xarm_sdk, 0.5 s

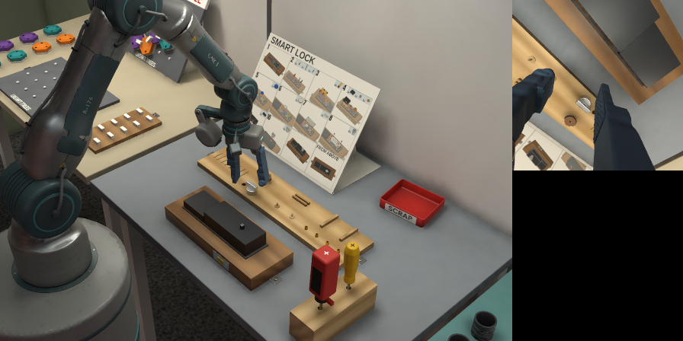R 512 -101 116, -1 0 -100, -33 95 0, 56. Camera -527 -959 1158, 63 49 -61, 61 -79 -1
arm.set_servo_cartesian([511.5, -101.3, 115.8, -179.9, -0.4, -160.9])
arm.set_gripper_position(530)

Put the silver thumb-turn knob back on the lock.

arm.set_servo_cartesian([578.5, -70.8, 91.1, -179.7, -0.2, -188.9])
